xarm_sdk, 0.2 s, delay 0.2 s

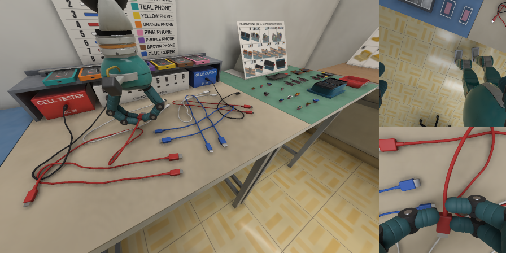R 431 -159 64, -1 0 -100, 62 79 0, 7, tips 0 -12 129, 12 11 130, -12 14 130. L 345 331 490, 0 0 -100, 0 -100 0, 126, tips 0 75 145, 12 -74 147, -12 -74 147. Base. Head -46 39. Camera 167 -61 253, 54 -56 -63, -72 -70 0
right.set_servo_cartesian([430.6, -158.9, 64.1, -179.8, -0.4, 141.9])
right.set_gripper_position(48)
right.move_thumb(0.0, -12.0, 128.9)
right.move_index(11.5, 10.5, 129.8)
right.move_middle(-11.5, 14.0, 130.5)
left.set_servo_cartesian([345.5, 331.1, 490.4, 179.9, -0.1, 0.0])
left.set_gripper_position(850)
left.move_thumb(0.0, 75.1, 145.4)
left.move_index(11.5, -74.1, 146.5)
left.move_middle(-11.5, -74.1, 146.5)
base.move(0.0, 0.0, 0.0)
head.move(-45.9, 39.1)

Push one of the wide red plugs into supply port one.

right.set_servo_cartesian([430.7, -159.5, 63.9, -179.9, -0.4, 141.9])
right.set_gripper_position(0)
right.move_thumb(0.0, -0.9, 121.7)
right.move_index(11.5, 2.3, 125.4)
right.move_middle(-11.5, 2.9, 125.2)
left.set_servo_cartesian([345.8, 330.6, 490.5, 180.1, 0.0, 0.0])
base.move(27.3, -18.4, 13.2)
head.move(-45.7, 39.1)
